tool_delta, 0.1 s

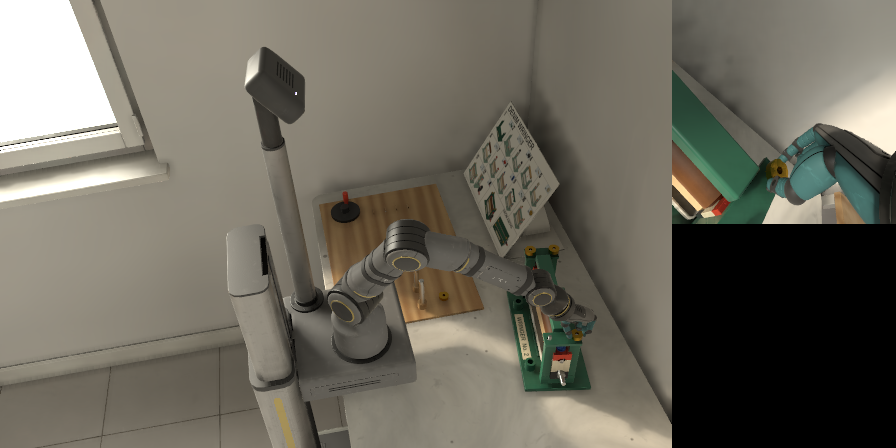R 405 1347 1026, 0 100 1, 100 0 1, 10, tips 11 24 104, 13 55 105, 6 38 53. Base. Camera 2283, -8 67 73, 99 12 0

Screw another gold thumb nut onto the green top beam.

R499500499500499525490t512540477i508460474m500500500 B500500500
